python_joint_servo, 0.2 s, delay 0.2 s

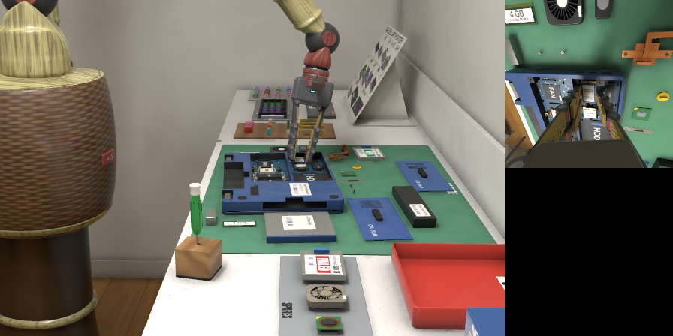R joints -22 46 26 70 -13 51 -75, 621 188 40, -13 -25 -96, 94 26 -20, 29. Torso joints 300. Base. Camera 939 -1522 511, -24 93 -28, 97 25 -1
arm.servo_j([-0.388, 0.803, 0.460, 1.220, -0.234, 0.886, -1.306])
arm.gripper.move(0.029)
torso.move(0.300)
base.move(0.000, 0.000, 0.000)

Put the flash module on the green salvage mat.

arm.servo_j([-0.387, 0.792, 0.458, 1.226, -0.233, 0.893, -1.307])
arm.gripper.move(0.019)
